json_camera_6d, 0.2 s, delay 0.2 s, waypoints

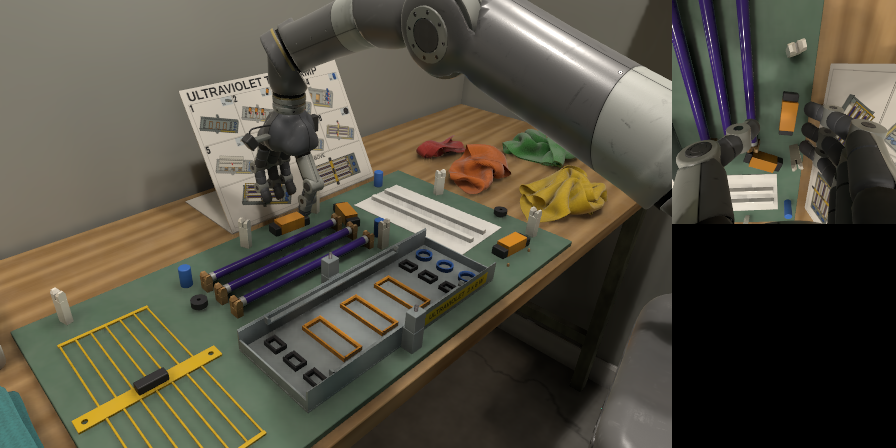R -90 -56 1034, -4 85 52, -67 -41 62, 56, tips 0 -45 176, 30 35 178, 0 35 178, -30 35 178. Base. Camera 565, 1 -86 -50
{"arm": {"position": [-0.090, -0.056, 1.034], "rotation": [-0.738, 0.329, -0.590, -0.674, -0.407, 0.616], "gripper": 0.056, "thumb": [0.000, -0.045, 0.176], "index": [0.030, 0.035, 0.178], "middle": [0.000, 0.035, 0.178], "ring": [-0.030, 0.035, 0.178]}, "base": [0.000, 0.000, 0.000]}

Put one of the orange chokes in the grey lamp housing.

{"arm": {"position": [-0.094, -0.045, 1.055], "rotation": [-0.778, 0.308, -0.547, -0.626, -0.437, 0.645], "gripper": 0.036, "thumb": [0.000, -0.033, 0.175], "index": [0.030, 0.029, 0.178], "middle": [0.000, 0.028, 0.178], "ring": [-0.030, 0.028, 0.178]}, "base": [0.000, 0.000, -0.001]}
